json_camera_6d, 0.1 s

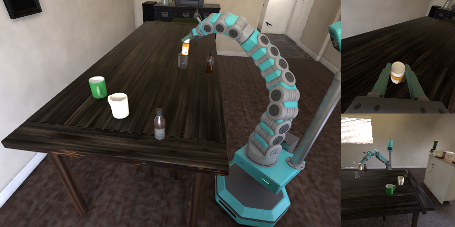R 99 -464 1251, -49 4 87, 82 -33 48, 38. Camera 1324, 1 -81 -58
{"arm": {"position": [0.099, -0.464, 1.251], "rotation": [-0.301, -0.944, -0.131, 0.816, -0.326, 0.477], "gripper": 0.038}}

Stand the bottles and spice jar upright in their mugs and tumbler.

{"arm": {"position": [0.095, -0.485, 1.287], "rotation": [-0.271, -0.952, -0.143, 0.845, -0.306, 0.438], "gripper": 0.027}}
